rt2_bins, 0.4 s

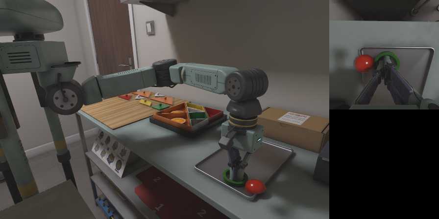R 710 -276 24, 0 1 -100, -55 84 0, 0. Base. Camera 471 -673 369, 12 94 -33, 99 -15 -6

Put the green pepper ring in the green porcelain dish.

0 128 128 128 128 128 128 223 128 128 128
